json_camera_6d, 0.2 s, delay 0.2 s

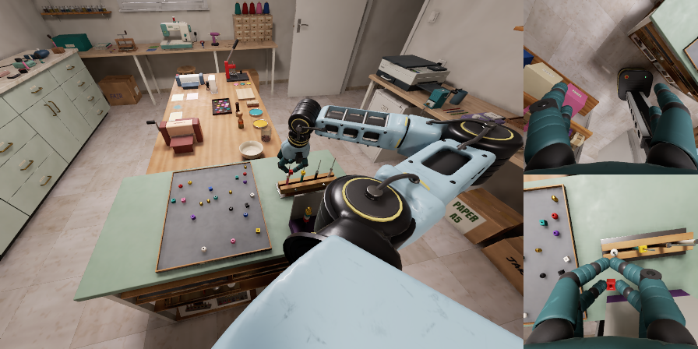R 99 -32 654, -3 50 87, 99 -7 8, 0, tips 19 -8 131, 19 5 131, -19 14 131, -19 -13 131. L -471 278 92, 0 70 72, 58 -58 57, 112, tips 19 66 131, 19 -66 131, -19 -66 131, -19 66 131. Base. Head -54 46. Camera 619, 0 -70 -72
{"right": {"position": [0.099, -0.032, 0.654], "rotation": [-0.103, -0.866, 0.490, 0.994, -0.073, 0.081], "gripper": 0.000, "thumb": [0.019, -0.008, 0.131], "index": [0.019, 0.005, 0.131], "middle": [-0.019, 0.014, 0.131], "ring": [-0.019, -0.013, 0.131]}, "left": {"position": [-0.471, 0.278, 0.092], "rotation": [-0.813, -0.417, 0.406, 0.582, -0.584, 0.566], "gripper": 0.112, "thumb": [0.019, 0.066, 0.131], "index": [0.019, -0.066, 0.131], "middle": [-0.019, -0.066, 0.131], "ring": [-0.019, 0.066, 0.131]}, "base": [0.000, 0.000, 0.000], "head": [-0.950, 0.801]}

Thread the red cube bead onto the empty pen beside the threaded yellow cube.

{"right": {"position": [0.208, -0.084, 0.681], "rotation": [-0.211, -0.857, 0.470, 0.976, -0.159, 0.148], "gripper": 0.000, "thumb": [0.019, -0.006, 0.130], "index": [0.019, 0.002, 0.129], "middle": [-0.019, 0.010, 0.129], "ring": [-0.019, -0.009, 0.129]}, "left": {"position": [-0.471, 0.278, 0.093], "rotation": [-0.813, -0.417, 0.406, 0.582, -0.584, 0.566], "gripper": 0.112, "thumb": [0.019, 0.066, 0.131], "index": [0.019, -0.066, 0.131], "middle": [-0.019, -0.066, 0.131], "ring": [-0.019, 0.066, 0.131]}, "base": [0.000, 0.000, 0.000], "head": [-0.949, 0.801]}
